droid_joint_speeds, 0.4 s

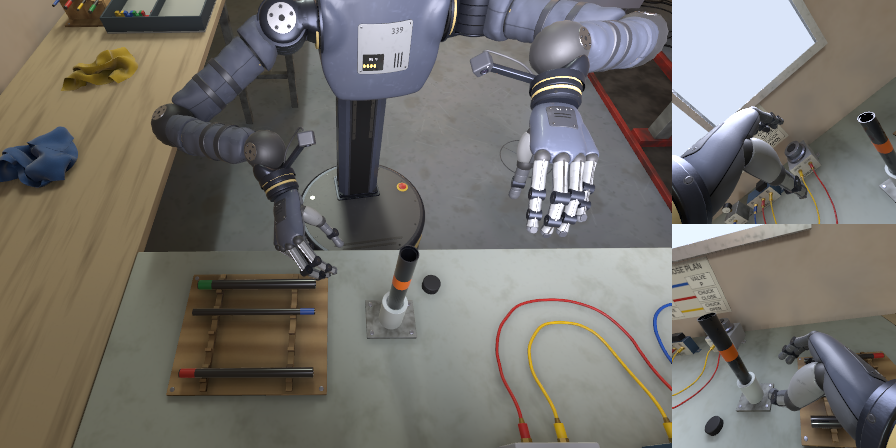R joints 44 57 -40 119 39 -54 93, 594 -188 942, 38 65 -66, 91 -40 13, 49, tips 15 15 124, 23 78 125, 6 79 126, -10 40 66, -22 39 60. L joints 102 37 -79 100 53 -60 53, 653 74 1111, 47 -16 -87, -82 28 -50, 96, tips 15 12 123, 21 -106 124, 4 -106 125, -13 -107 122, -28 -104 102. Torso joints 578. Base. Camera 927 -222 1530, -56 7 -83, 14 99 -1

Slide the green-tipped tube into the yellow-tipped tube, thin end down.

[0.31, 0.05, -0.41, -0.19, 0.35, -0.46, -0.90, 0.49, 0.000, 0.000, 0.000, 0.000, 0.000, 0.000, 0.000, 0.000, 0.000, 0.000, 0.000, 0.000, 0.000, 0.000, 0.000, 0.00, 0.00, 0.00, 0.00, -0.01, 0.00, 0.00, 0.00, 0.000, 0.000, 0.000, 0.000, 0.000, 0.000, 0.000, 0.000, 0.000, 0.000, 0.000, 0.000, 0.000, 0.000, 0.000, 0.002, 0.000, 0.000, 0.000]
